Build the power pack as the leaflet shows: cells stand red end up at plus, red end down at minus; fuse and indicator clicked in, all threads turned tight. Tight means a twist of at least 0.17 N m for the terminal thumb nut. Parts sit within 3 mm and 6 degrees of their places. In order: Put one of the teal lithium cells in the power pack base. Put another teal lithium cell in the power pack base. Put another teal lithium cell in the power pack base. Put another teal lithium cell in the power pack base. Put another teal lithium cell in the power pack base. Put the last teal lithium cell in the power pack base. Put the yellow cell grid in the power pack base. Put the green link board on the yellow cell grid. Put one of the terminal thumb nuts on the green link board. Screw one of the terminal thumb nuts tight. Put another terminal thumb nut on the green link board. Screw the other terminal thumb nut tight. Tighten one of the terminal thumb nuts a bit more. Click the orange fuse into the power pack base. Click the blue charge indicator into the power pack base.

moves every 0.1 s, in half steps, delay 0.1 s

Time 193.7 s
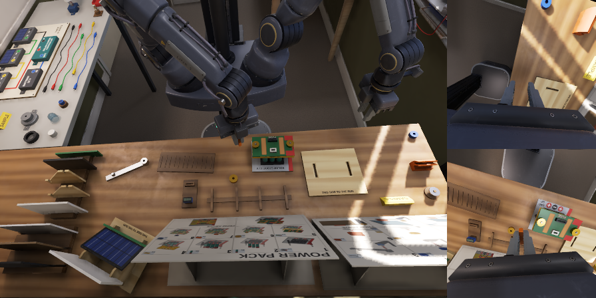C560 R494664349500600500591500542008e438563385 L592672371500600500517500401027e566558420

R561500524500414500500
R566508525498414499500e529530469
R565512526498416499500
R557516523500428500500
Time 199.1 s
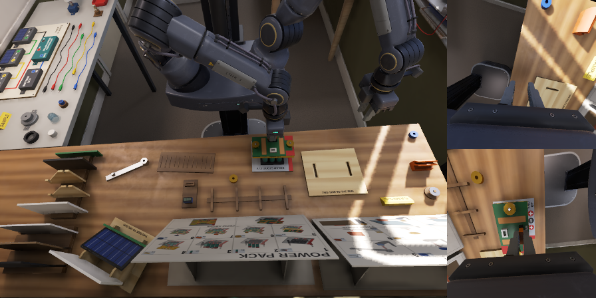C560 R519678358501600500502500600008e454577373 L592672371500600500517500401027e566558420

R498512503
R498514503500502500500
R498514503
R496516502
R496518502
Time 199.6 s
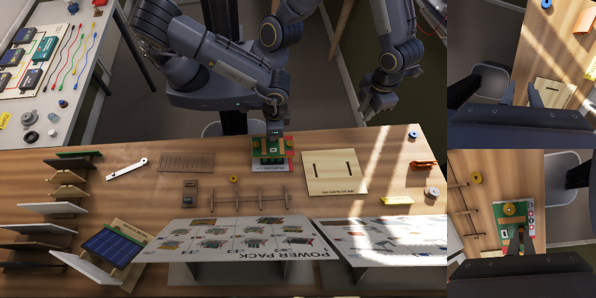C560 R519678358501600499503501600008e454577373 L592672371500600500517500401027e566558420

R496520502
R496518502
R496518502500498500500
R496522502
hold
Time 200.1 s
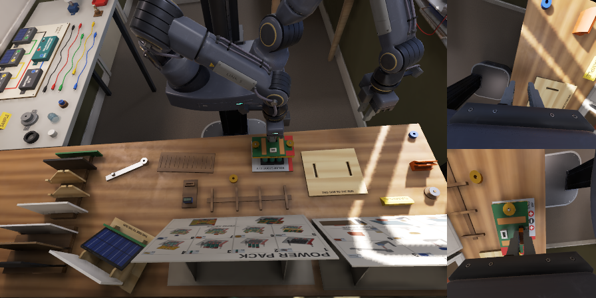C560 R519679358501600499503501600008e454578373 L592672371500600500517500401027e566558420

R496524502
R495524504500500503500
hold
R499500502500500500500
hold
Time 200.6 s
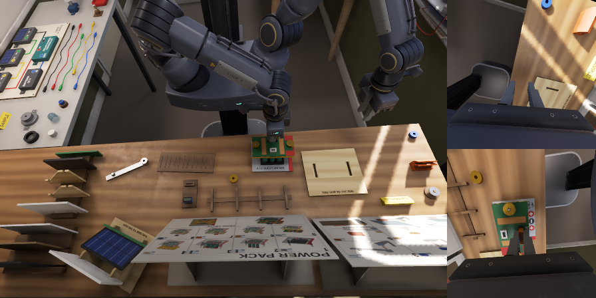C560 R519679358501600499503501600008e455578373 L592672371500600500517500401027e566558420

hold
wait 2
R499496502
hold
R499494502
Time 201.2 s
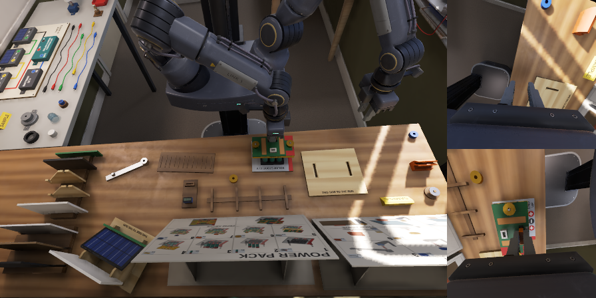C560 R519679358501600499503501600008e455578373 L592672371500600500517500401027e566558420

hold
hold
hold
hold
R499498502
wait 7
R499498502500500500511
hold
hold
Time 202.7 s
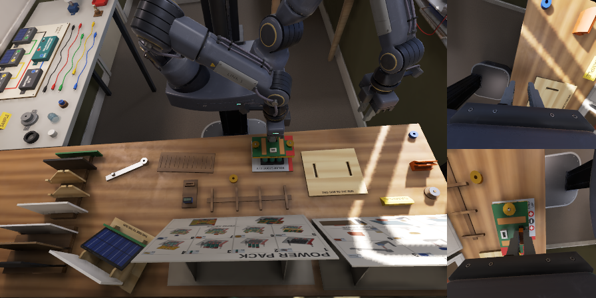C560 R519679358501600500503500600010e455578373 L592672371500600500517500401027e566558420

hold
R496498502
R496492502
R497482500
R494470498
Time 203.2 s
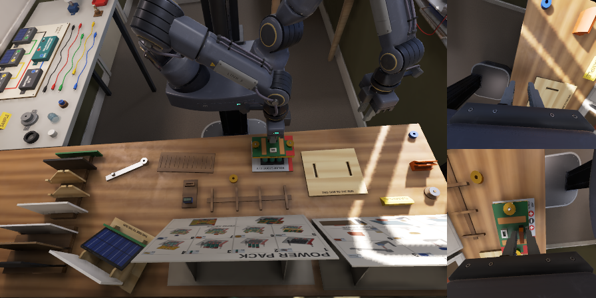C560 R519678358501600499503501600019e455577373 L592672371500600500517500401027e566558420

R486460495498500499511
R469460485
R448466473500498500500
R425482457
